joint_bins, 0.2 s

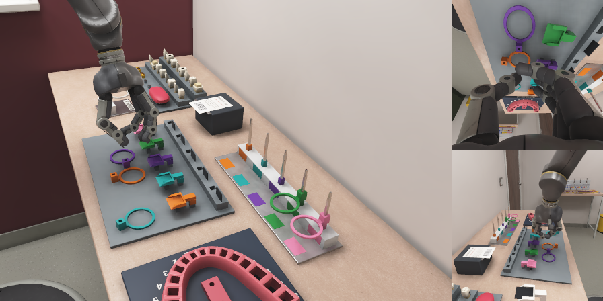R joints -87 50 -43 124 21 25 -15, 419 241 969, 27 -27 -92, 80 60 5, 24, tips 0 -25 176, 30 -12 158, 0 22 178, -30 24 178. Torso joints 927. Base. Camera 722 -516 1463, -8 83 -56, 99 12 4

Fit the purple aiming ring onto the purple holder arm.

120 131 132 132 134 126 139 40 128 128 128 128 128 128 128 128 128 128 128 128 128 128 128 128
